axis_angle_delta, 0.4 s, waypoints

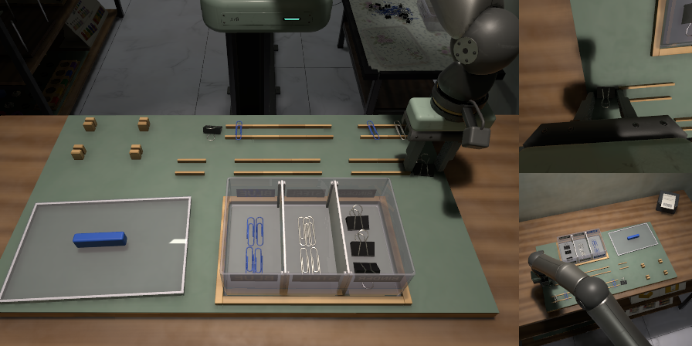R 598 314 36, 0 0 -100, 0 -100 0, 41. Camera 1021 41 519, -64 0 -77, 0 100 0

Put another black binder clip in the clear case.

position: 0.0 0.0 -0.1; gripper: 0.1
